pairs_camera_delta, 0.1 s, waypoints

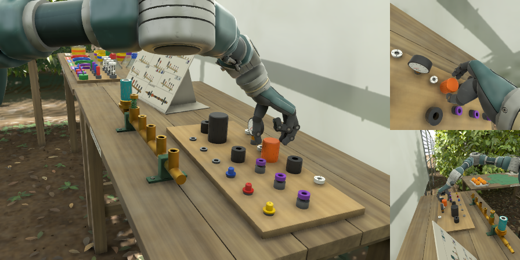R 185 21 831, -5 94 34, 98 -3 21, 49, tips 15 15 124, 23 79 125, 6 79 125, -10 41 66, -21 39 59. Base. Camera 369, 4 -94 -34

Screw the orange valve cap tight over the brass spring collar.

position x=+0 y=+7 z=+3 rotation rx=+0.1 ry=+0.2 rz=-0.2 grip=-8 thumb thumb_x=+0 thumb_y=+4 thumb_z=+0 index index_x=+0 index_y=-5 index_z=+0 middle middle_x=+0 middle_y=-5 middle_z=+0 ring ring_x=+0 ring_y=+0 ring_z=+0 little little_x=+0 little_y=+0 little_z=+0
